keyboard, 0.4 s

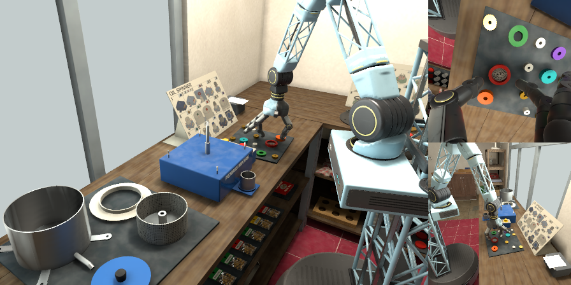R 279 684 1403, -3 100 1, -97 -3 23, 67, tips 0 -46 176, 30 123 158, 0 44 178, -30 122 159. Base. Camera 755, 1 46 89, 100 -1 0

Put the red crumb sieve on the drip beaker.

> f11 s1 x5 thumb 0 3 0 index 0 -1 1 middle 0 -5 -1 ring 0 -1 1
